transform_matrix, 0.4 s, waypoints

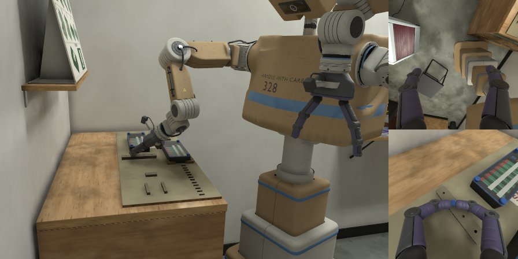R 425 -408 27, 38 -67 -64, -87 -49 0, 5, tips 0 -11 129, 0 11 131. L 279 255 232, 0 0 -100, 0 -100 0, 126, tips 0 75 146, 0 -74 147. Base. Camera 894 617 413, -57 -79 -25, -82 58 4
right matrix: 0.316 -0.871 0.377 0.425 -0.558 -0.491 -0.669 -0.408 0.767 0.001 -0.641 0.027; gripper: 0.005; thumb: 0.000 -0.011 0.129; index: 0.000 0.011 0.131
left matrix: 1.000 0.001 -0.003 0.279 0.001 -1.000 0.001 0.255 -0.003 -0.001 -1.000 0.232; gripper: 0.126; thumb: 0.000 0.075 0.146; index: 0.000 -0.074 0.147
base: 0.000 0.000 0.000

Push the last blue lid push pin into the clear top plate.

right matrix: 0.317 -0.871 0.375 0.425 -0.559 -0.491 -0.668 -0.408 0.766 0.002 -0.642 0.023; gripper: 0.000; thumb: 0.000 -0.003 0.125; index: 0.000 -0.003 0.122
left matrix: 1.000 0.001 -0.002 0.279 0.001 -1.000 0.001 0.255 -0.002 -0.001 -1.000 0.232
